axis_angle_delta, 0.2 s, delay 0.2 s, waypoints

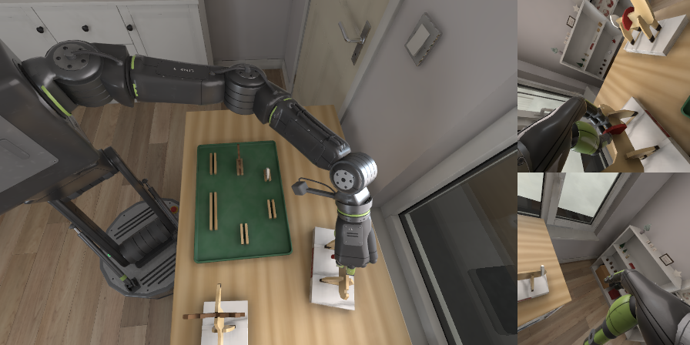R 578 -115 320, 0 0 -100, 100 0 0, 96, tips 15 -12 123, 21 106 124, 4 106 125, -13 107 122, -28 104 102. L 630 442 155, 28 22 -94, -63 78 0, 1, tips 15 -38 124, 24 -55 125, 6 -55 125, -10 -43 56, -22 -42 51. Base. Camera 561 214 720, -35 33 -88, 65 76 3

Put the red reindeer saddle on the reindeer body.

right position: -0.1 0.0 0.0; rotation: 0.70 -0.71 0.01 0.1
left position: 0.0 0.0 -0.2; rotation: -0.48 -0.43 0.77 0.6; gripper: 0.0; thumb: 0.1 -0.3 -0.1; index: 0.0 0.1 -0.1; middle: 0.0 0.1 -0.1; ring: 0.0 0.0 0.0; little: 0.1 0.1 0.1
base: 0.0 0.0 0.0
